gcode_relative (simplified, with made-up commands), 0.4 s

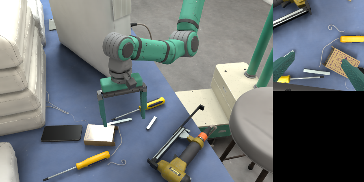R 469 568 96, 0 16 -99, 99 16 3, 128. Camera 485 1129 755, -8 -72 -68, -99 12 -1

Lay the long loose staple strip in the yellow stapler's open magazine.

G91 G1 X14.8 Y-57.3 Z-30.8 A0.8 B1.5 C0.1 S128.0
